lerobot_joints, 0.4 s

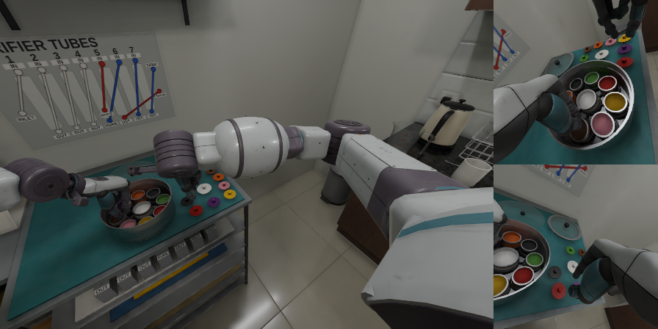R joints 93 50 -72 127 42 -108 101, 643 -199 968, -1 0 -100, 81 -59 -1, 7, tips 21 39 153, 24 77 155, 9 55 93. L joints 124 32 -116 95 91 -34 6, 765 0 910, -2 4 -100, -55 84 4, 0, tips 21 -43 154, 25 -63 155, 9 -55 78. Torso joints 452. Base. Camera 196 -54 1421, 60 -50 -62, -64 -77 0
{"right_j1.pos": 92.9, "right_j2.pos": 50.5, "right_j3.pos": -72.3, "right_j4.pos": 126.7, "right_j5.pos": 41.8, "right_j6.pos": -107.9, "right_j7.pos": 100.6, "right_grip.pos": 6, "right_thumb_x.pos": 21.2, "right_thumb_y.pos": 38.6, "right_thumb_z.pos": 152.8, "right_index_x.pos": 23.8, "right_index_y.pos": 77.0, "right_index_z.pos": 154.9, "right_middle_x.pos": 8.6, "right_middle_y.pos": 54.6, "right_middle_z.pos": 93.1, "left_j1.pos": 123.9, "left_j2.pos": 32.1, "left_j3.pos": -115.6, "left_j4.pos": 95.1, "left_j5.pos": 90.9, "left_j6.pos": -34.0, "left_j7.pos": 6.2, "left_grip.pos": 0, "left_thumb_x.pos": 21.1, "left_thumb_y.pos": -43.4, "left_thumb_z.pos": 153.7, "left_index_x.pos": 25.3, "left_index_y.pos": -63.2, "left_index_z.pos": 154.6, "left_middle_x.pos": 8.6, "left_middle_y.pos": -55.4, "left_middle_z.pos": 78.4, "t1.pos": 452.5, "forward.pos": 0.0, "left.pos": 0.0, "turn_left.pos": 0.0}

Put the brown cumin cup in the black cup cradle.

{"right_j1.pos": 90.3, "right_j2.pos": 50.0, "right_j3.pos": -75.9, "right_j4.pos": 125.5, "right_j5.pos": 37.4, "right_j6.pos": -104.7, "right_j7.pos": 102.6, "right_grip.pos": 6, "right_thumb_x.pos": 21.4, "right_thumb_y.pos": 38.5, "right_thumb_z.pos": 152.8, "right_index_x.pos": 23.8, "right_index_y.pos": 77.1, "right_index_z.pos": 154.9, "right_middle_x.pos": 8.6, "right_middle_y.pos": 54.5, "right_middle_z.pos": 92.5, "left_j1.pos": 124.2, "left_j2.pos": 32.2, "left_j3.pos": -115.5, "left_j4.pos": 95.2, "left_j5.pos": 91.0, "left_j6.pos": -34.2, "left_j7.pos": 6.1, "left_grip.pos": 8, "left_thumb_x.pos": 22.2, "left_thumb_y.pos": -36.0, "left_thumb_z.pos": 152.3, "left_index_x.pos": 23.1, "left_index_y.pos": -81.1, "left_index_z.pos": 153.9, "left_middle_x.pos": 8.6, "left_middle_y.pos": -55.4, "left_middle_z.pos": 85.4, "t1.pos": 450.9, "forward.pos": 0.0, "left.pos": 0.1, "turn_left.pos": 0.0}
